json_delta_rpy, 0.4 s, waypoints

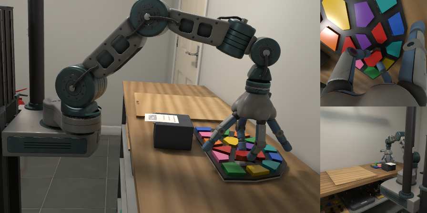R 564 -303 47, 0 0 -100, 2 -100 0, 31, tips 0 -24 158, 118 0 144, 0 26 157, -113 0 147. Base. Camera 187 -1038 359, 17 95 -26, 98 -15 9

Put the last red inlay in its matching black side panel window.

{"arm": {"position": {"x": 1.0, "y": 0.8, "z": -7.9}, "grip": 0.10, "thumb": {"thumb_x": 0.0, "thumb_y": 2.6, "thumb_z": -1.4}, "index": {"index_x": -0.2, "index_y": 0.0, "index_z": -0.9}, "middle": {"middle_x": 0.0, "middle_y": -4.5, "middle_z": -1.7}, "ring": {"ring_x": 0.3, "ring_y": 0.0, "ring_z": 0.2}}, "base": {"forward": 0.1, "left": 0.0, "turn_left": 0.0}}
